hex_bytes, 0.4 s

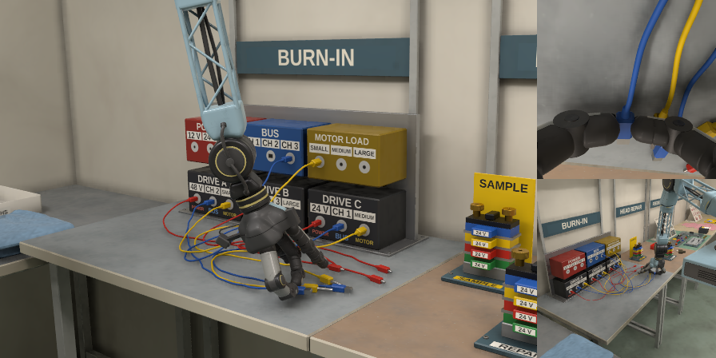R 39 465 1232, 39 92 0, 28 -12 95, 8, tips 0 -18 157, 30 124 158, 0 14 159, -30 105 172. Camera 1330, -1 20 98, 100 3 0

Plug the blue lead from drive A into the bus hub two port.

6EA8FE46A7CD80A78DFFF800800800800800800800800800800800800
